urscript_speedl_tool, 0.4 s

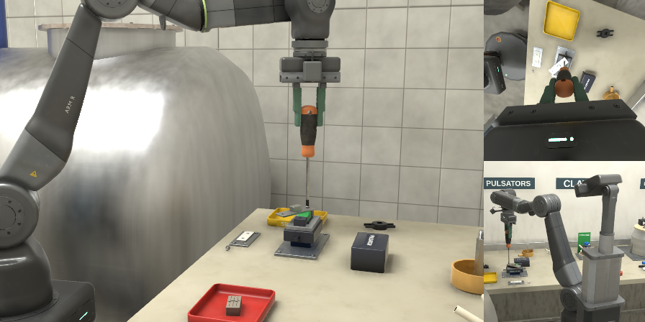R 130 120 1107, 0 100 1, 100 -1 4, 31. Camera 367, 0 18 98, 100 0 0

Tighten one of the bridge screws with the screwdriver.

speedl(in_tool([-0.087, 0.020, -0.035, -0.01, -0.10, -0.66]), a=5)
rq_move(220)
